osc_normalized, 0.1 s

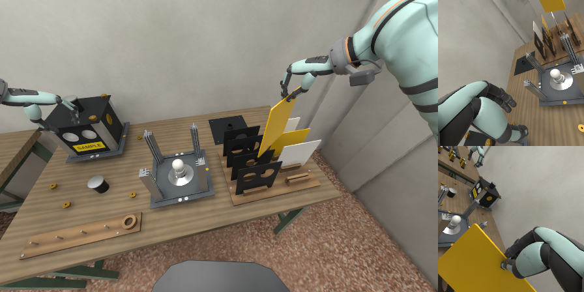R 500 -161 1178, 11 13 -99, 63 76 17, 0, tips 13 35 103, 17 44 105, 3 44 105. L 438 425 1122, 0 0 -100, -82 57 0, 34, tips 13 -16 104, 18 -63 106, 3 -62 105. Base. Head 2 42. Camera 128 3 1393, 67 2 -74, 3 -100 0

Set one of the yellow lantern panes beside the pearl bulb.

[0.009, 0.140, 0.020, -0.004, -0.002, 0.134, 1.00, 0.000, 0.000, 0.000, 0.000, 0.000, 0.000, 0.000, 0.000, 0.000, 0.000, 0.000, 0.000, 0.000, 0.000, 0.000, 0.15, 0.000, 0.000, 0.000, 0.000, 0.000, 0.000, 0.000, 0.000, 0.000, 0.000, 0.000, 0.000, 0.000, 0.000]
